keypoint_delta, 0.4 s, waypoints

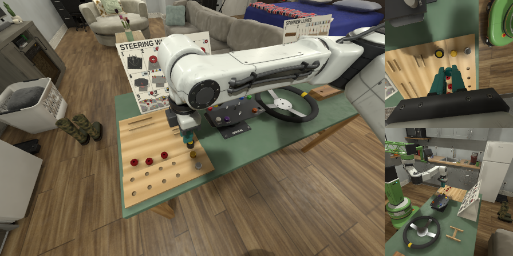R -19 330 233, 0 100 0, 39 0 -92, 17. Base. Camera 449, 0 78 63, 100 0 0

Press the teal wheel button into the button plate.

R634477574504500492496500510 B500500500
